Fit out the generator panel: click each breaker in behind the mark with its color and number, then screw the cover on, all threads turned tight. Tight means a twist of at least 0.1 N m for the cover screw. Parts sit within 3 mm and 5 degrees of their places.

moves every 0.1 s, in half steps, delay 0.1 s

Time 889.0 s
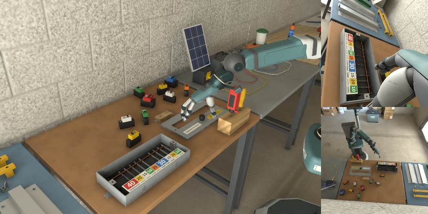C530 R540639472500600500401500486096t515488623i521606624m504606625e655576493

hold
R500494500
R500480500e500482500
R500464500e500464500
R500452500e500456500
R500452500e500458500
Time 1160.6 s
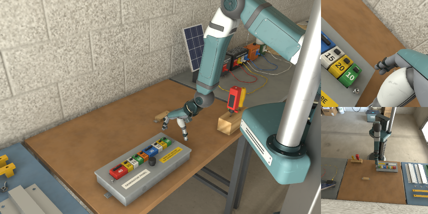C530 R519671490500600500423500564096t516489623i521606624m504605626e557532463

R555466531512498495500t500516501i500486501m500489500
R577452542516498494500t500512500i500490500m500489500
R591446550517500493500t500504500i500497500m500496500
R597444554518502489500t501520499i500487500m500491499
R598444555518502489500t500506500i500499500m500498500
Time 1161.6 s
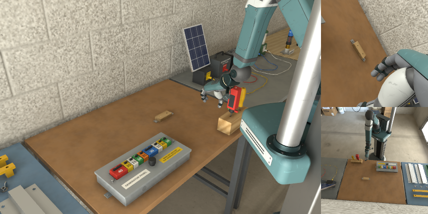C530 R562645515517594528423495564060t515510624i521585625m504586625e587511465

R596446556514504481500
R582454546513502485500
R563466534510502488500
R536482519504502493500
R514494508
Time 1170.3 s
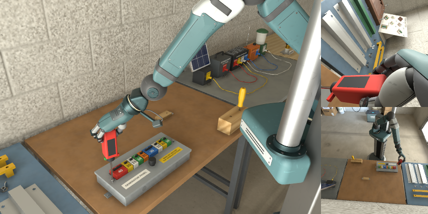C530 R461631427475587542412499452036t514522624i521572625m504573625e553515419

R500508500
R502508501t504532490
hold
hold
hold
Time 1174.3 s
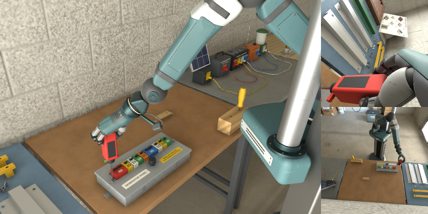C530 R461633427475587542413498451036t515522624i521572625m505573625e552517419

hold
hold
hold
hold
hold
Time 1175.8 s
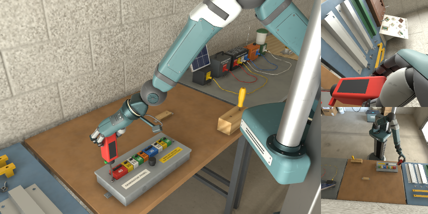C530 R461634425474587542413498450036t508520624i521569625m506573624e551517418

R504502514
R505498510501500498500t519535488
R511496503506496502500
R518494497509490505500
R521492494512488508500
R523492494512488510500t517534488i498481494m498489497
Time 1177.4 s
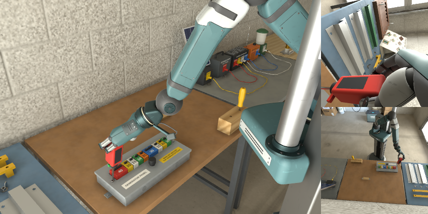C530 R467634419459577548424500435036t514521625i522571626m505573625e554515415

R516482494506494508500
R518498495507494506500
R512504495507494506500
R511504493507494506500
R510502495
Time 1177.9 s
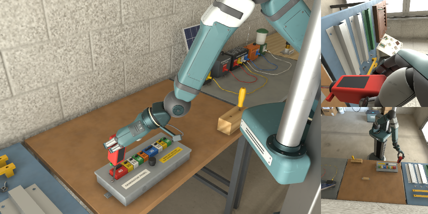C530 R470632418452572550427499432036t515521624i522571625m505573625e555513414

hold
hold
R499498502
hold
hold
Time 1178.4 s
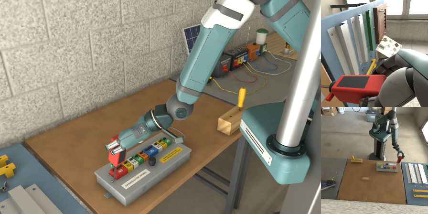C530 R471632417450570550429499430036t515521624i522571625m505573625e555514414

R502464501
R503434505
R518430524498506499500
R535448550495514496500
R545472572493520496500
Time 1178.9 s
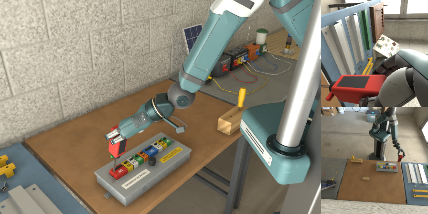C530 R472622419451571551427499431036t515521624i522571625m505573625e562507415

R552492585493524496500
R555500588491526495500
R556500590492528493500
R556500590492528493500
R556500590491530495500
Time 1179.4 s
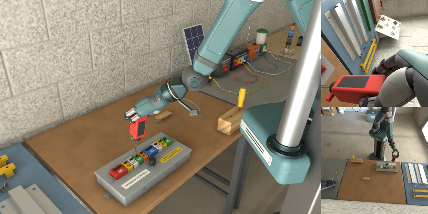C530 R487620440466577554414498449036t515521624i522571625m505573625e571501422

R558500593491530495500
R556500592491532495500
R558500593490532497500
R558500593492532498500
R557500594492532498500
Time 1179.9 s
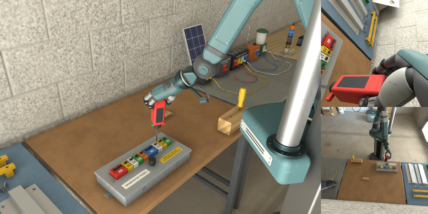C530 R502620463484583554403498475036t515521624i522571625m505573625e578498429

R558504593490532497500
R552514583492530498500
R544526570494524498500
R527532544496514499500
R511532518
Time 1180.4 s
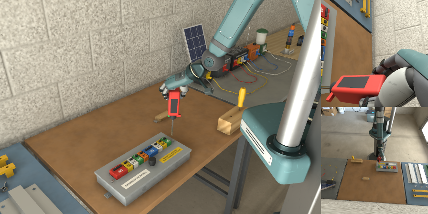C530 R515623483499587549400498500036t515521624i522571625m505573625e580499438

R503520505
R502508501
R502500501500500500500
hold
hold
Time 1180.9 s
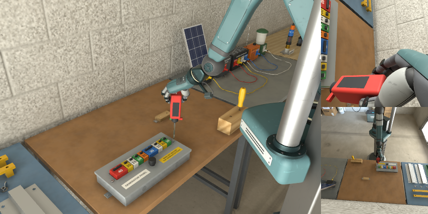C530 R517629486501588548400499504036t515521624i522571625m505573625e577502441

R500500500502500501500
R499504502
hold
hold
hold
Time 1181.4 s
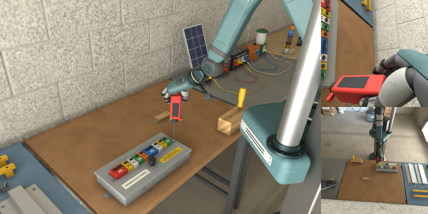C530 R517630487501587549400499504036t515521624i522571626m505573625e576503442

hold
R501498498
R499498498502498501500
R499502498
R501506498500500500500t502532490
R502508501
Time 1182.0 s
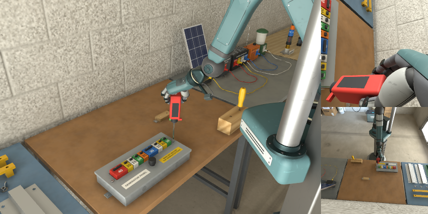C530 R517630487500587550400498503036t515521624i522571626m505573625e576503442

R502508501
R500508500
R501508498
hold
hold
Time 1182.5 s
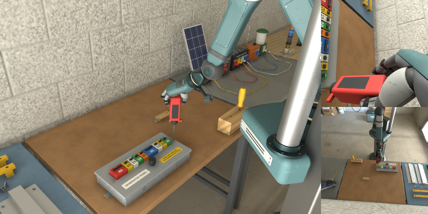C530 R517632487500587549400498504036t513521624i522571625m504573625e575504443

hold
hold
hold
hold
Rt505532490
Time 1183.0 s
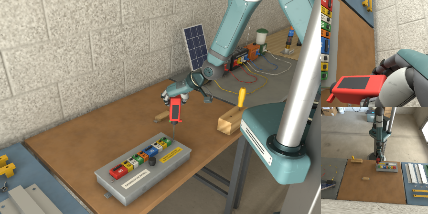C530 R517632486500587549400498504036t513521624i521571625m504573625e574504443

hold
hold
hold
hold
hold
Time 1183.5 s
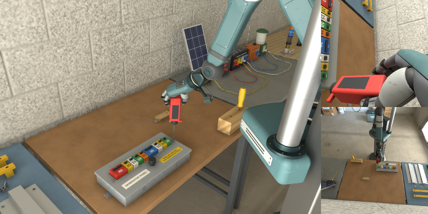C530 R517632486500587549400498504036t513521624i521571625m504573625e574504443

hold
hold
hold
hold
hold
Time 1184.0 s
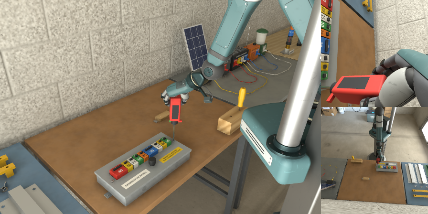C530 R517632486500587549400498504036t513521624i521571625m504573625e574504443

R502504501
Rt506532490
R502506501
hold
hold
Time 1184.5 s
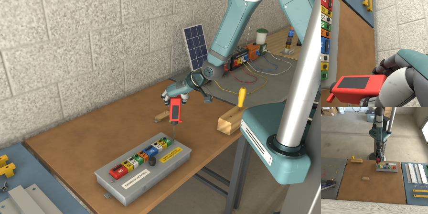C530 R517632486500587549400498504036t514521624i521571625m504573625e574504443

R502508501
hold
hold
R500508500
R500510500
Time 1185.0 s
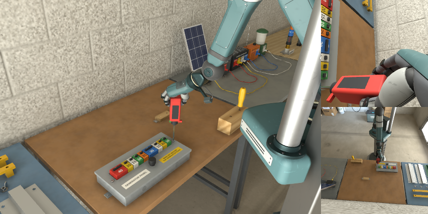C530 R517633486500587550400498504036t513521624i521571625m504573625e574504443

hold
hold
R502510501
hold
R502512499
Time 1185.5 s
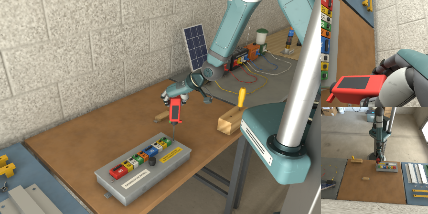C530 R517633487500587550400498504036t513521624i521571625m504573625e574505443

hold
hold
R502512501
hold
Rt508532490
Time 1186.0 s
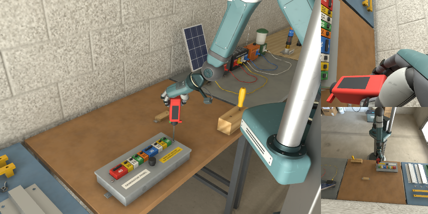C530 R517633487500587550400498504036t513521624i521571625m504573625e574505444

R502512499
hold
hold
hold
hold
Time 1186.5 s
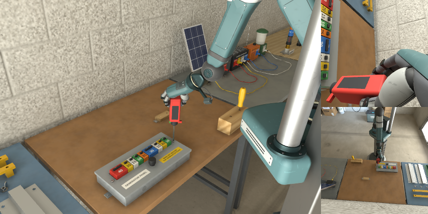C530 R517633487500587550400498504036t514521624i521571625m504573625e573505444

hold
hold
hold
hold
hold
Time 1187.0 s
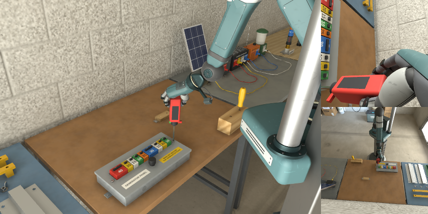C530 R517634487500587550400498504036t513521624i522571625m504573625e573505444

hold
hold
hold
Rt511533489
R507508504
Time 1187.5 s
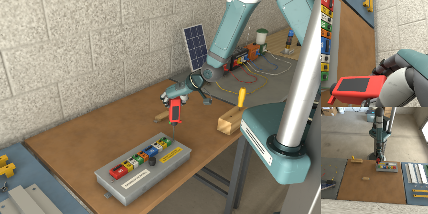C530 R516634486499587550400498503036t509521624i522570625m505573625e573505444

Rt516534489i498483495m499488497
hold
R512504510
R512502510t518534489
R512500502502498499500
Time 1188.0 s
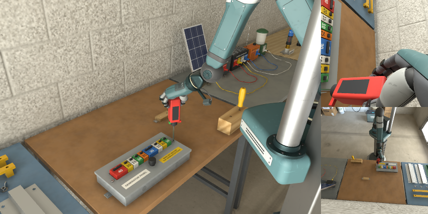C530 R516634485499587550400498502036t507520624i521569625m505573625e573505443

R514498488511490499500t519535488
R517496478517484499500
R518496474520482502500
R518496474520484504500
R520494475518486503500
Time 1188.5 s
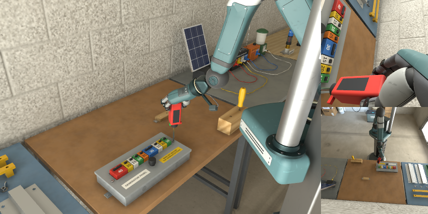C530 R517634480493581559401499489036t513521624i521571625m505574625e572505441

R518492482514490502500t513533488i499480494m499488496
R512490489508496502500
R508488494505498504500
hold
Rt509533489
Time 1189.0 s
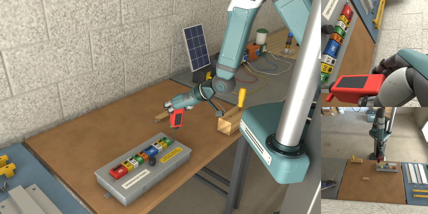C530 R519634476486574566402500479036t517521625i522571625m504573625e570506441

hold
R504486499
hold
Rt501533490m500489497
R504486499
R504492501t496532489i499478493m501492497
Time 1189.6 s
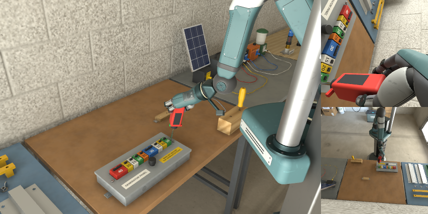C530 R519632476485573566402499479035t521521625i521572625m503571625e571505440

hold
R500496500
hold
hold
hold
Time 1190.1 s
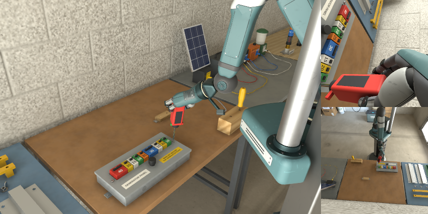C530 R519632476485574566402499480036t517521625i522572625m504573625e572505440

hold
R500492500
R502458501
R502418501
R506388502500502500500
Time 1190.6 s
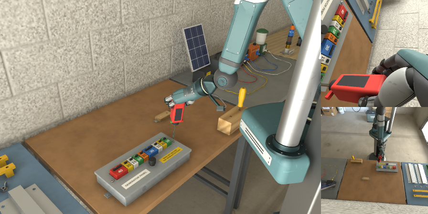C530 R519626476485574566402499480036t516521625i522572625m504573625e575502438

R511380505498504499500
R533398529496514501500
R557432553496524501500
R575476569494530500500t503532490i499479494m500490497
R584510575492534500500
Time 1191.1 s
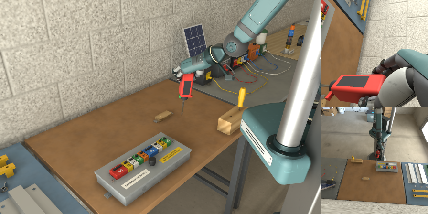C530 R528602483493576565400498492036t516521624i522572625m504573625e602490424

R587526580492536500500
R588530581492538500500
R592530582493538502500
R593530580493538502500
R592532582493538502500
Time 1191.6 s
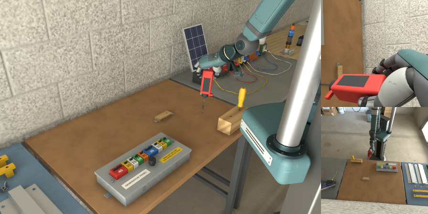C530 R551609503513581557403497526036t517521625i522572625m503573625e603491429

R592532582493536502500
R592530582493536502500
R595530581493536502500
R595530579495534503500
R590532575495532503500
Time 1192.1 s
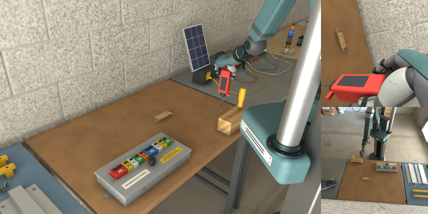C530 R575617523528585544417498556036t517521625i522572625m503573625e602495443

R572538559495526503500
R551542540498518501500
R527530521
R510514507
hold
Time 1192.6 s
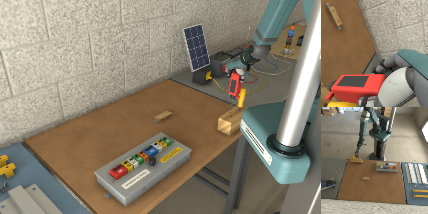C530 R588626535533587537427498569036t517521625i522572625m503573625e604501457

hold
hold
hold
hold
R502500499499500498500
R504502499499498498500
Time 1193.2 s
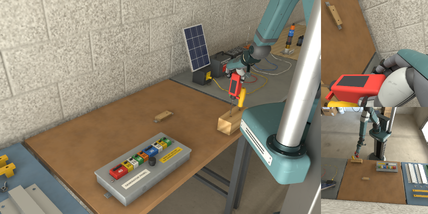C530 R588626534533587537427499569036t517521625i522572625m503573625e604501458

R502502501499498498500
hold
hold
hold
R501508498
R501520498
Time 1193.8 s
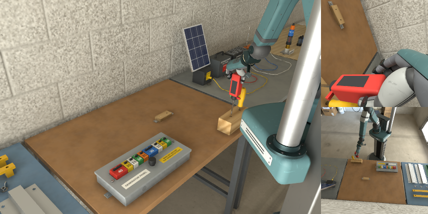C530 R589627535534587536427500568036t517521625i522572625m503573625e604501458

R500530500
R500538500
R500552500
R502574494t503532490
R502582494
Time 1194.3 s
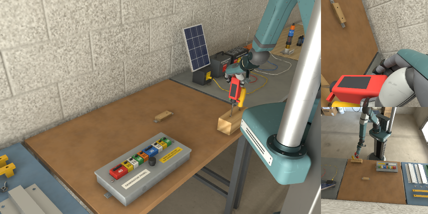C530 R588633535533586538427498568036t510522624i521571625m503574625e603505465

R501560504498500499500t508532490m501488497
R500516500
Rt504532490
hold
hold
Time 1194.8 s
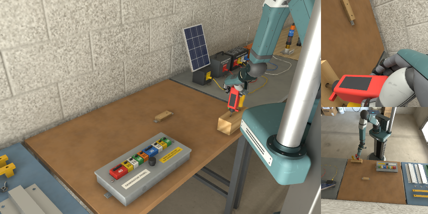C530 R589645534534587537427500568036t511521624i522571625m504574625e600513473

hold
Rt503532490
R499496498
R497498497
R499498498
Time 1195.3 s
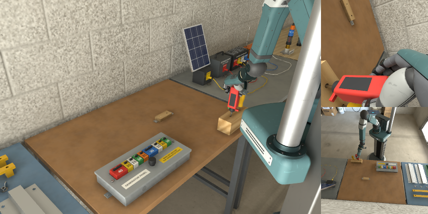C530 R589645534534587536427500568036t509522624i522571625m504574625e600513473

hold
hold
R502500501t502524494i499484496m500491498
R501494498t501508498i499495499m500497499
R491470489499500502500t500499500i500501500m500501500
R482446478499498504500t500497500i500503500m500503500
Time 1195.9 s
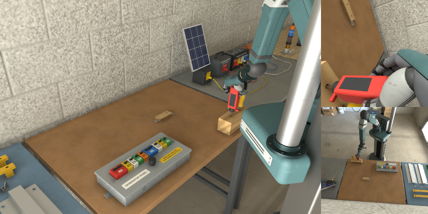C530 R588645534534587537427500568037t509521624i522572625m504574626e600513473

R479436473499498504500t500496500i500505500m500505500
R481438473499498504500t502497500i500503500m500503500
R492440472t503492500i500508500m500508500
R503438470t504482500i499518500m500518500
R508440465t503484500m500514500
